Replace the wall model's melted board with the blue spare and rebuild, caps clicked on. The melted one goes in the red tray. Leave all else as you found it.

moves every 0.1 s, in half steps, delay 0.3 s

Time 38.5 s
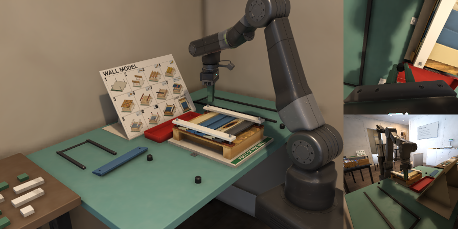C521 R533609582500600499466499406018e569512506

R510550527
R507530513
R504516504502500500522
R500506498
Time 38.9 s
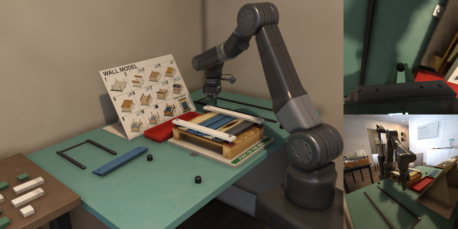C521 R537625591500600499466499406018e565519518

R500504498
hold
hold
hold
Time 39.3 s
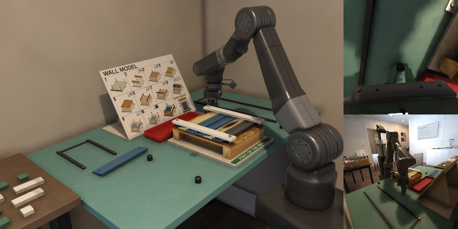C521 R538631594500600500466500406018e564521521

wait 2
R500484498
R500466496
R505450486500504500500
R512440471500506500505
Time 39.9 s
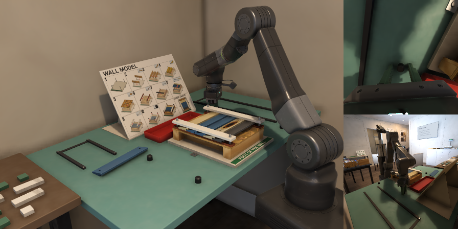C521 R538631594500600500466500406040e564521521

R522432445500510500500
R527430426500516500500
R530432418500518500500
R530440420498516500500
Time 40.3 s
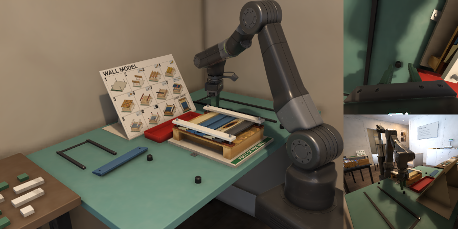C521 R539620589500600500463500407040e567517515

R530456420498516500500
R532474416498518500500
R535484406500520500500
R537490398500520500500
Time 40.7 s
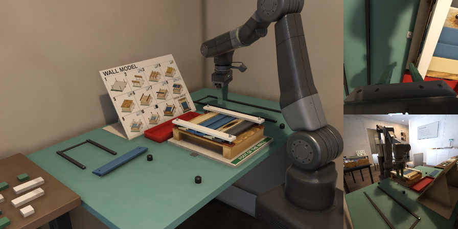C521 R545606572500600500451500413045e576506498

R537494402500520500500
R532500414498518498500
R524520438498512498500
R515538461498508500500
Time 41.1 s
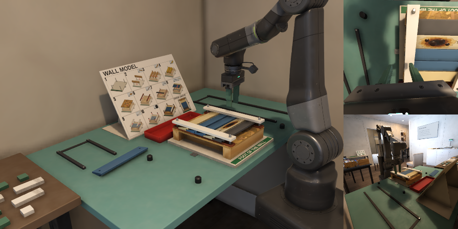C521 R553603552499600501439500421045e587500481

R507536482
R502524494500500500460
R500512500500500500460
R500504500500500500460
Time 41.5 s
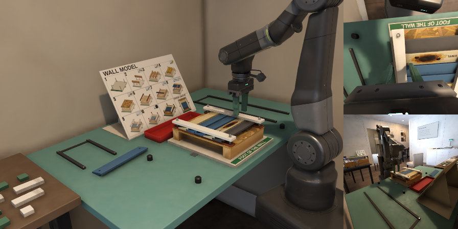C521 R557609540500600500432500426045e593499471

hold
R500500500500500500460
R500500500500500500490
R500500500500500500490
